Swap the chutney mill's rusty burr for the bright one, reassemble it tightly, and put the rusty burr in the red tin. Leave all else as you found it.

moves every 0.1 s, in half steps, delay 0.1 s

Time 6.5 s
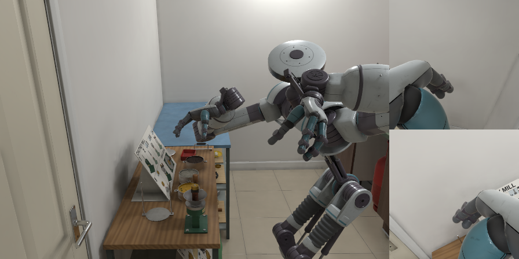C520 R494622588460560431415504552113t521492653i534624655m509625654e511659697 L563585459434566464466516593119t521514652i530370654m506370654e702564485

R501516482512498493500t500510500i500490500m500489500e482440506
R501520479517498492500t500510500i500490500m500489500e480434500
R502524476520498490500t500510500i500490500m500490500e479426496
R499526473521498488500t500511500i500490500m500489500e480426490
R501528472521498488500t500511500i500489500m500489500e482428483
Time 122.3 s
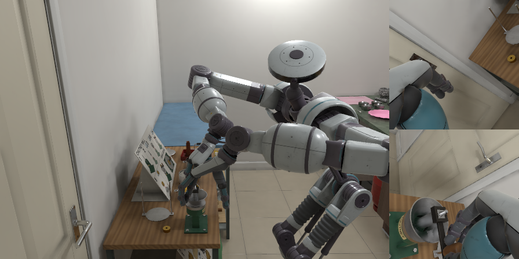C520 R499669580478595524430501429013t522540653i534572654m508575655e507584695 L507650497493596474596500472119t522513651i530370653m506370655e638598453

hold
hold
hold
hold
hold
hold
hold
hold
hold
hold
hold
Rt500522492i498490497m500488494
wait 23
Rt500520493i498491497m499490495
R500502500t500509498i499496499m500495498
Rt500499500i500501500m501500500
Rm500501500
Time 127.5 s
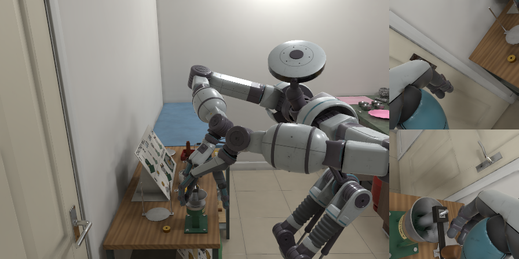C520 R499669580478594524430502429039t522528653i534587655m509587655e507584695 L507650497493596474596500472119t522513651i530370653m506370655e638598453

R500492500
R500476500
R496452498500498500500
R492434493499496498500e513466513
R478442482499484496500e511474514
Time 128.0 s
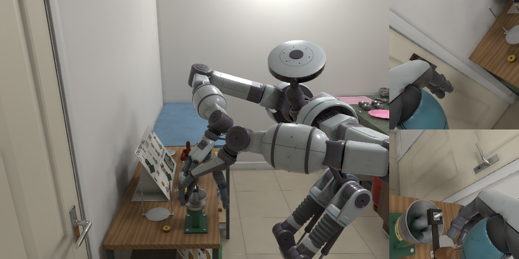C520 R498663580477594524431502428039t522528653i534587655m509587655e507582696 L507650497493596474596500472119t522513651i530370653m506370655e638598453

R461468469499470493500e504496515
R448494462500462490500e496520511
R443500458500460490500e492526503
R443504458500458490500e490532500
R444500457498458491500e489532493
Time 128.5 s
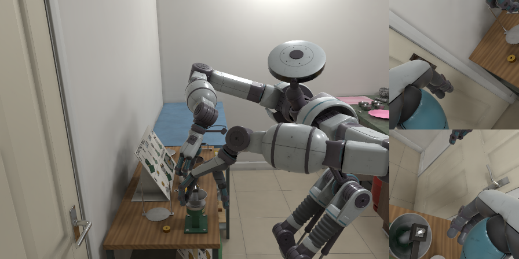C520 R488657572478596519453506412039t522528653i534587655m509587655e508581698 L507650497493596474596499472119t522513651i530370653m506370655e638598453

R445502459497458490500e489534489
R444502457497460490500
R445506459497460490500
R449510461500460490500
R457518467500458490500
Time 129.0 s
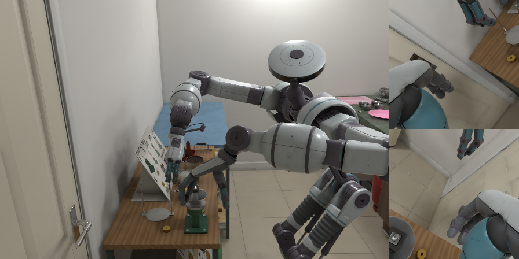C520 R473658560481598510491509401039t522528653i534587655m509587655e504593691 L507650497493596474596499472119t522513651i530370653m506370655e638598453

R464524470498458491500
R470534478498460491500
R475538481498460491500e491562459
R483548488501458492500
R488554491501458492500
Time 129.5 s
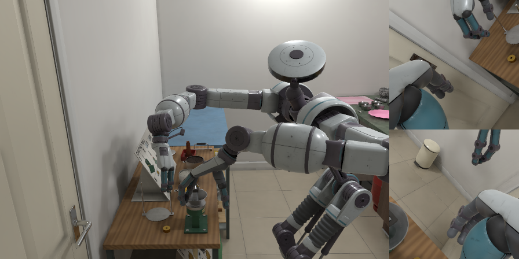C520 R466665555486599504524507403039t522528653i534587655m509587655e501606683 L507650497493596474596499472119t522513651i530370653m506370655e638598453

R492562496501460492500
R496566498500460490500e501560456
R498570501500460490500e503556452
R499568498501460492500e507550447
R499570498501460492500e508548438
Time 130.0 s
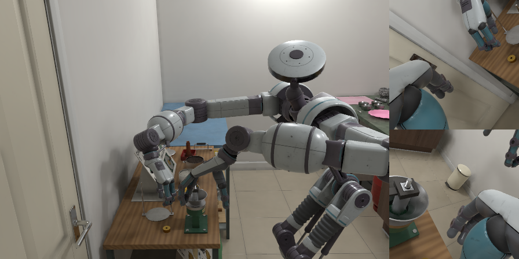C520 R465683554494600500559504420039t522528653i534587655m509587655e501625670 L507650497493596474596499472119t522513651i530370653m506370655e638598453

R500570500501460492500e510546434
R500570500501464492500e513542435
R499572498501472494500e514538443
R499564498502484499500
R498548501503494500500
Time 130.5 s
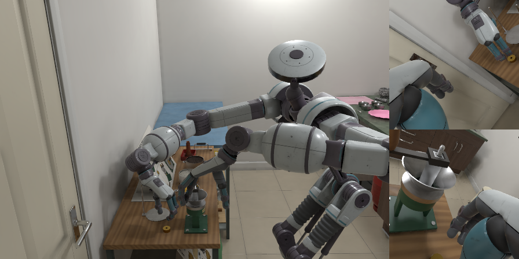C520 R465699554500600499579499438039t522528653i534587655m509587655e504634658 L507650497493596474596499472119t522513651i530370653m506370655e638598453

R501526502
hold
R500502500
hold
hold
hold
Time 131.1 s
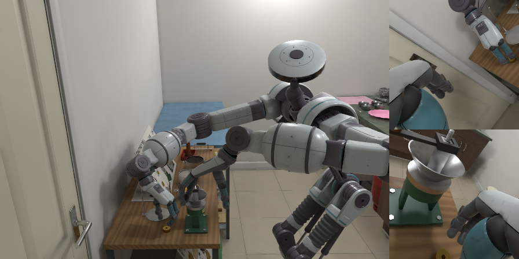C520 R465704554500600500579500439039t522528653i534587655m509587655e505637655 L507650497493596474596500472119t522513651i530370653m506370655e638598453

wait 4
R500512500t500502500i500499500m500499500
R503524500t500501500
R504540499
R502546499
R500542500
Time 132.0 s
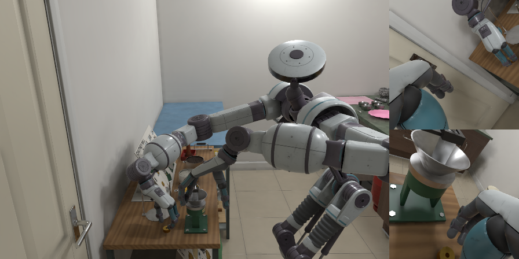C520 R465709554500600500579500439037t522529653i534586655m509586655e505640655 L507650497493596474596500472119t522513651i530370653m506370655e638598453

R502528499
R502512499e500500500
hold
hold
Rt500501500i500498500m500498500
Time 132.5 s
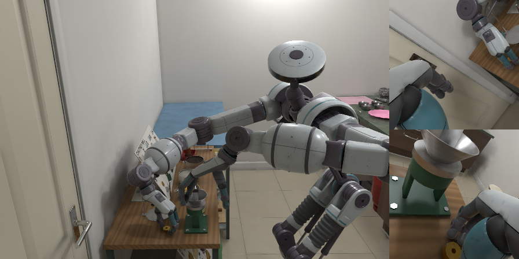C520 R465714554500600500579500439037t522529653i534586655m509586655e506642654 L507650497493596474596500472119t522513651i530370653m506370655e638598453

Rt500505500i500495500m500495500
Ri500495500m500495500
Rt499504500i500495500m500495500
Rt500501500i500499500m500499500
Rt500507498i499497499m500497498
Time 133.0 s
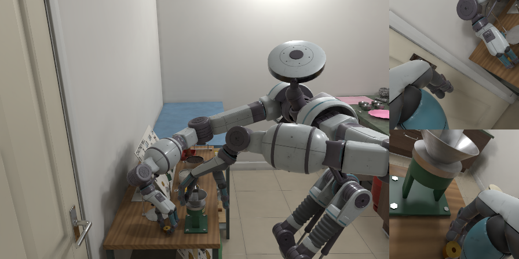C520 R465714554500600500579500439027t522533653i534580655m509581655e506642654 L507650497493596474596500472119t522513651i530370653m506370655e638598453

R500502500t501513496i499495498m500495497
Rt500507498i499497499m500497498
Rt500507498i500497499m500496499
Rt500509498i499496499m500495499
Rt500511498i499495499
Rt500512497i499494499m500493498
Rt500513497i500493499
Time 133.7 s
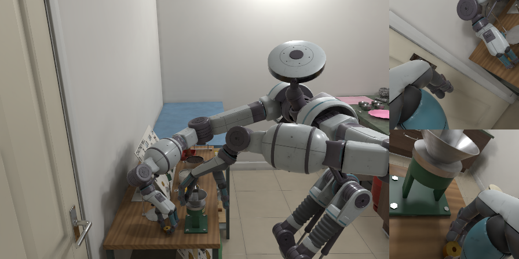C520 R465714554500600500579500439023t522536653i533579654m509580654e506642654 L507650497493596474596500472119t522513651i530370653m506370655e638598453

Rm499492497
Rt501514497i499493498
hold
Rt501516496i499492498m500492498
hold
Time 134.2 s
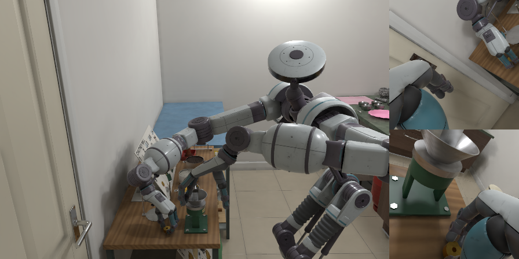C520 R465714554500600500579500439023t522536653i533578654m508579654e506642654 L507650497493596474596500472119t522513651i530370653m506370655e638598453

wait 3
Rm500491497
Rt501517495
R500492500
R500478500t501518495i498492497
R500450500500498500500m499490496
R500420500500494500500e491456505
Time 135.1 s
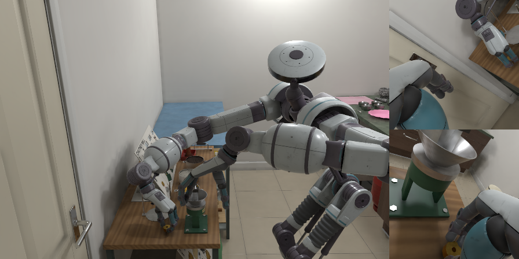C520 R465712554500600500579500439022t522536653i534578654m509579655e506642654 L507650497493596474596499472119t522513651i530370653m506370655e638598453

R500394500500484500500t501519494i499491497e491442492
R498382501500472500500e496434472
R500380500500464500500e500434457
R499378498502460499500e507430444
R504380499502460499500e508434445
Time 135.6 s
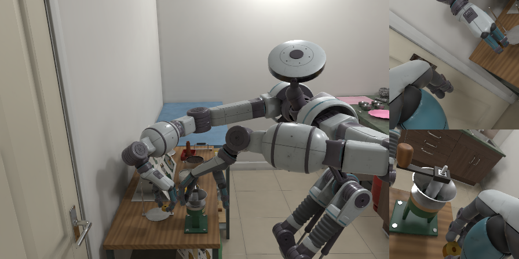C520 R465682554499600500591500459022t522537653i534578654m509579654e504625649 L507650497493596474596499472119t522513651i530370653m506370655e638598453

R509382498502460499500e512434447
R526402505502458499500e509434465
R547424509502458499500e504438492
R575456515502458499500e496458524
R597482521502458499500e490482543
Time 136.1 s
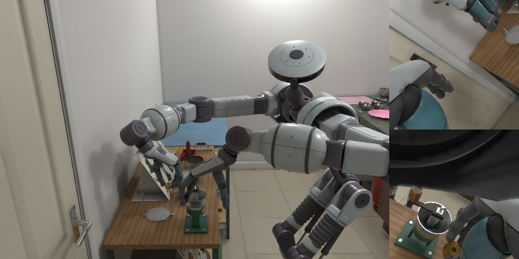C520 R472660555499600499600500490022t522537653i534578654m509579654e506612643 L507650497493596474596500472119t522513651i530370653m506370655e638598453

R607502524502460499500e487500543
R604506520502464499500e492502539
R583508516500474497500
R559506510500482497500
R531506507502490496500
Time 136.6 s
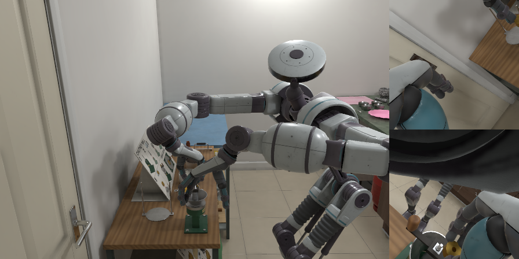C520 R495660559499600500598502520022t522537653i534578654m509579654e503609653 L507650497493596474596500472119t522513651i530370653m506370655e638598453

hold
R502500499500500497500
hold
R500500500
hold
hold
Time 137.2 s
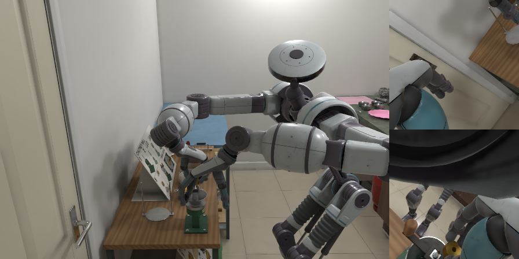C520 R498661560500600500597500522022t522537653i534578654m509579654e503611654 L507650497493596474596500472119t522513651i530370653m506370655e638598453

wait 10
R497506510
R496512518
R495520519
R495520514e497506512
R498520507e498504504
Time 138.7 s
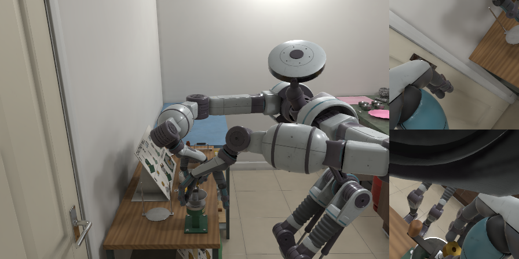C520 R497663562500600500597500522022t522537653i534578654m509579654e503612656 L507650497493596474596500472119t522513651i530370653m506370655e638598453

R500516503
hold
hold
hold
hold
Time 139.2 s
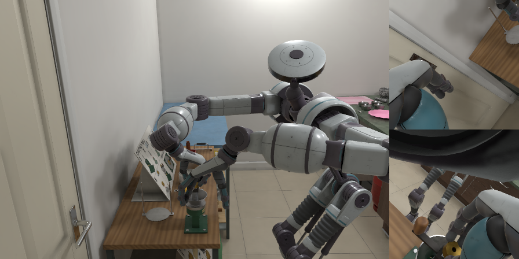C520 R497667563500600500597500522022t522536653i534578654m509579654e502613657 L507650497493596474596500472119t522513651i530370653m506370655e638598453

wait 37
Rt500519495m500489496
hold
hold
R500500500
hold
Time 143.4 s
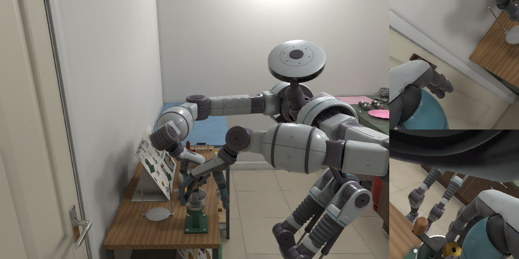C520 R497667563500600500597500522022t522536653i534578654m509579654e502613657 L507650497493596474596500472119t522513651i530370653m506370655e638598453

hold
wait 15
Rt502520494m499490495
hold
hold
hold
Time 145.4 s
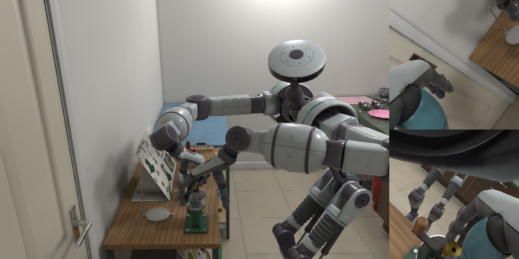C520 R497667563500600500597500522022t522536653i534578654m509578654e502613657 L507650497493596474596500472119t522513651i530370653m506370655e638598453

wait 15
Rt500520494m500491497
hold
hold
hold
hold
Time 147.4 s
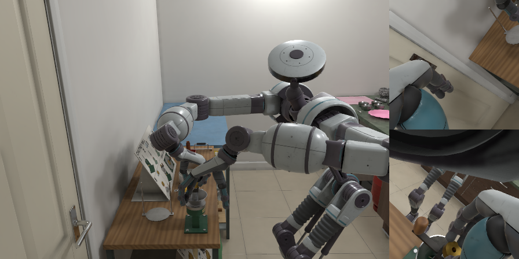C520 R497667563500600500597500522022t522536653i534578654m509579654e502613657 L507650497493596474596500472119t522513651i530370653m506370655e638598453

R502502499
R502506499
R500508500
R500506500500506500500
R500502500500534500500
R503500500500568500500e490504566
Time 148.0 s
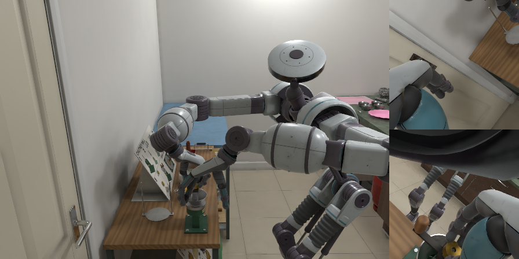C520 R497668563500600500598500521022t522536653i534578654m509579654e502614657 L507650497493596474596499472119t522513651i530370653m506370655e638598453

R501502502500598500500
R501502502498612501500e492496620
R501502502497616500500e498486631
R502502503497614500500
R501502502497606500500e509466609
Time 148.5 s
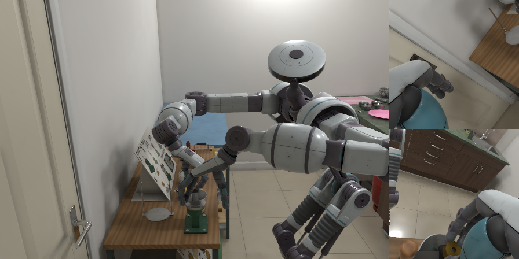C520 R497668563499600501584502445022t522536653i534578654m509579654e501613680 L507650497493596474596500472119t522513651i530370653m506370655e638598453

R501502502497596500500e512450584
R501502502497586500500e516428566
R501502502497574500500
R501502502498566501500
R501502502498562501500
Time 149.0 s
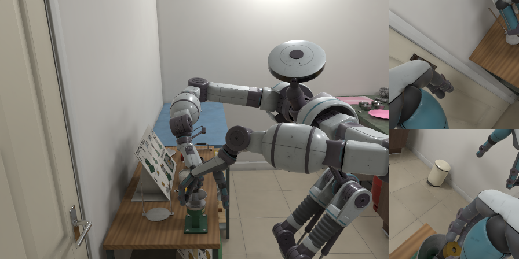C520 R497668563501600501513501401022t520536653i534577654m509579654e505595699 L507650497493596474596500472119t522513651i530370653m506370655e638598453

R501502502500562503500e520412500
R501502502500560503500t503520494i498492498m500489496e517430492
R501504502501560502500e505476494
R501504502501560502500e493524501
R501504502501564502500e486544495
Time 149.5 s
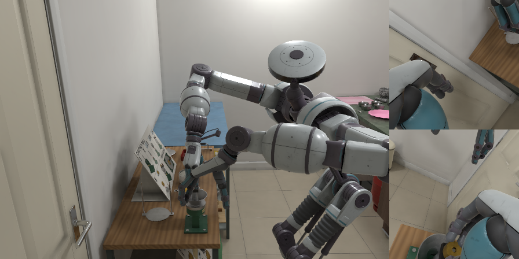C520 R498668563501600500461500408022t520536653i534578654m510580654e507585699 L507650497493596474596500472119t522513651i530370653m506370655e638598453

R501504502501572502500
R501502502501580502500
R503504500502590503500e495484425
R502504499504602502500
R502502499504612502500e499480382
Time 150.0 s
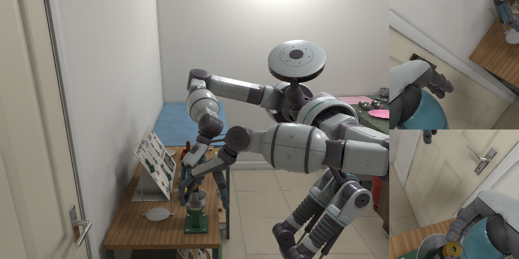C520 R498668563501600499417500445022t522537653i534579654m510580654e505587691 L507650497493596474596499472119t522513651i530370653m506370655e638598453

R502502499504618502500
R502502499505612504500t502512497i499494498m499493497e507494375
R502502499507590502500t500502500i500499500m500499500
R500500500507560502500t500499500i500501500m500501500
R501500502
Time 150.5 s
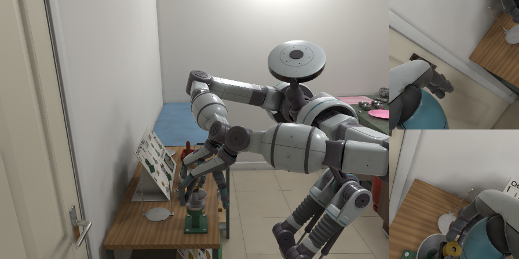C520 R498668563500600498408501538024t522536653i534579654m509581655e505587662 L507650497493596474596499472119t522513651i530370653m506370655e638598453

R501500502503494500500i500501500m500501500
R500500503502456499500t500499500i500501500e499490534
R498500501500426500500t500497500i500503500m500503500
R500500503500402500500t500496500i499503500e494490600
R500500503499388498500t500498500
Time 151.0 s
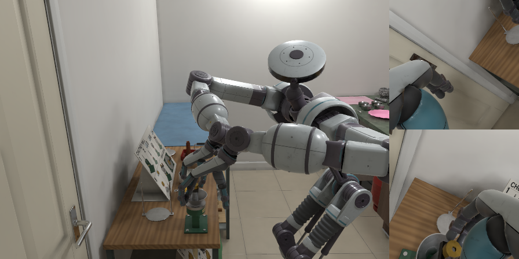C520 R498668563500600501401500511030t522533653i534582655m510583655e505585672 L507650497493596474596500472119t522513651i530370653m506370655e638598453

R500498503496386498500i500501500e498512625
R500500503496390498500
R498498501496402498500e505512595
R498500501496414498500i500501500e509500567
R498498501496422498500
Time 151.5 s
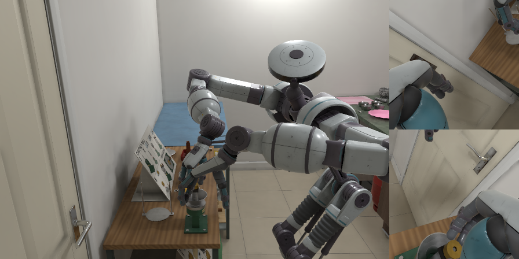C520 R498668563499600502431501428033t522532653i534584655m510585655e506586695 L507650497493596474596500472119t522513651i530370653m506370655e638598453

R498500501498428497500
R498498501498434497500e499524528
R496498501498436497500
R497498500498436497500e493542508
R499498498498436497500e490546497
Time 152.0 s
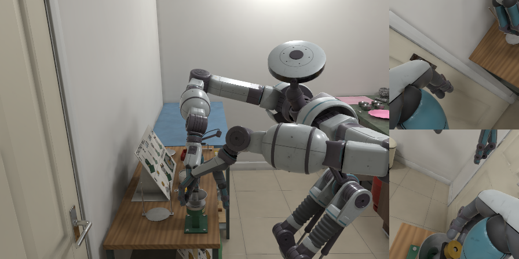C520 R498668564499600501478501403033t522532653i534585655m510585655e506590700 L507650497493596474596500472119t522513651i530370653m506370655e638598453

R499498498499438498500
R500502500499438498500
R497500500500432497500e486576468
R497500500500420497500e486568450
R499500498500410497500
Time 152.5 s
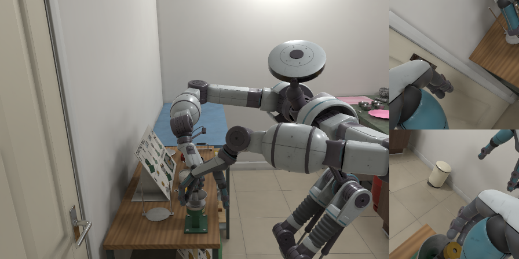C520 R497668564499600500532500405033t522532653i534585655m510585655e503605698 L507650497493596474596500472119t522513651i530370653m506370655e638598453

R500500497502398499500e491544406
R500500497502388499500
R499498496502382499500e500512369
R500500497502382499500i500499500m499498500
R500498497503398500500t500504500i500495500m499495500e509490384
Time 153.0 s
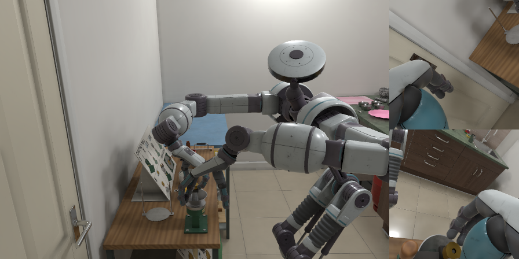C520 R497668564500600498594500465033t522532653i534585655m510585655e501616675 L507650497493596474596499472119t522513651i530370653m506370655e638598453

R499498498504420499500m500495500
R500496500504452502500t500499500i500495500m500495500
R501500502t500502499i500499499m500499499
Rt500510498i499497499m500497498
R498500501503500500500t501519496i499494498m500494497
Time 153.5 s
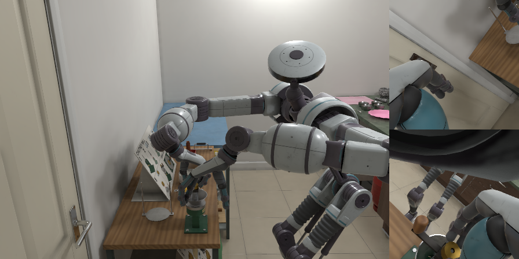C520 R497668563500600499597500522027t522532653i534579654m509579655e502615658 L507650497493596474596499472119t522513651i530370653m506370655e638598453

Rt502520495i499492498m500492497
Rt502520495i499491498m499491497
Rm499490497
hold
hold
hold
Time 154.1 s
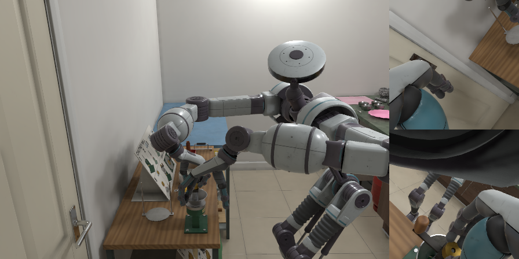C520 R497668563500600500597500522022t521536653i533578654m508578654e502615657 L507650497493596474596500472119t522513651i530370653m506370655e638598453

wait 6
R503500500500534500500e496498534
R503502500500572500500
R501502502500602500500e488504603
R501502502499612498500t502519494m500493497
R503502500497616500500e497488626
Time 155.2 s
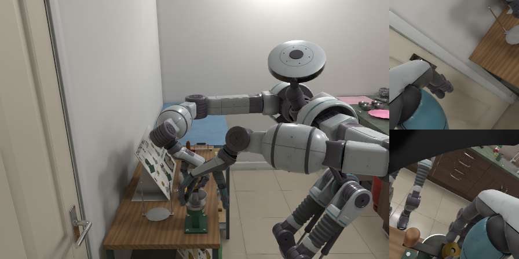C520 R497668563499600501593501463022t521535653i534578654m508577654e501615674 L507650497493596474596500472119t522513651i530370653m506370655e638598453

R503502500497616500500
R503502500497606500500e508462605
R503502500497596500500
R503502500497586500500e514434567
R503502500496576501500t503521494m500492497
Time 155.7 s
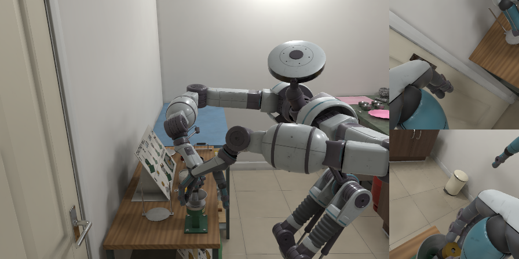C520 R497668563500600502531501405022t521535653i533577654m509577654e503604696 L507650497493596474596500472119t522513651i530370653m506370655e638598453

R501502502496568501500
R500502500498564501500e517418512
R502502499500562500500
R502502499500560500500e514436495
R503504500500562503500e504484495
